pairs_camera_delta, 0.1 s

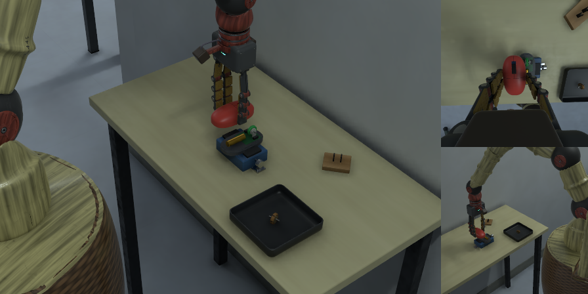R 26 -85 1600, -1 76 65, 59 52 -61, 56. Camera 1063, 0 -77 -64

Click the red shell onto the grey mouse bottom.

position x=+18 y=+19 z=-18 rotation rx=-0.5 ry=+0.2 rz=-0.3 grip=-4
